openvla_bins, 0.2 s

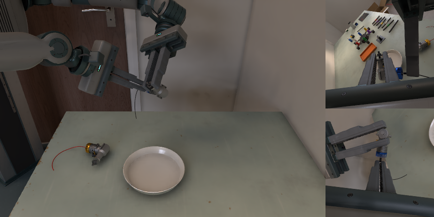R -60 -64 735, 69 25 68, -33 94 0, 4. L -28 -62 661, -21 86 -47, -77 15 62, 17. Camera 516, 0 -83 -56

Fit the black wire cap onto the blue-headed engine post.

128 128 128 128 128 128 1 128 128 128 128 128 128 1
